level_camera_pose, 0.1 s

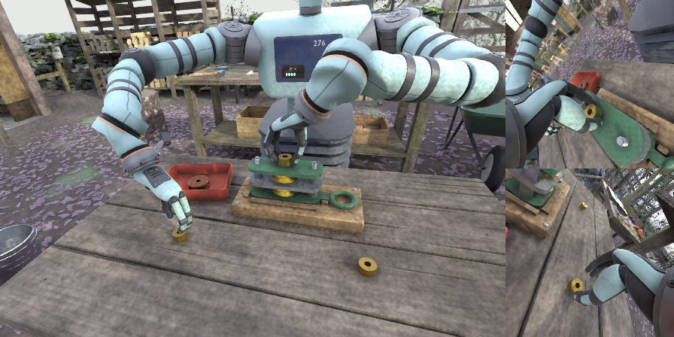R -170 330 385, 0 100 0, 73 0 -68, 40, tips 13 13 104, 18 65 105, 4 66 105. L 54 254 470, 0 100 1, 83 1 -55, 25, tips 13 -22 104, 18 -59 105, 3 -60 105. Base. Camera 377, -3 50 86, 100 7 0
R457582346500600500573500432040t500500500i500500500m500500500 L514563367500600501583501445025t500500500i500500500m500500500 B500500500

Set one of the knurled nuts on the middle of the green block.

L513563368499600500599501490030t500503500i500497500m500497500
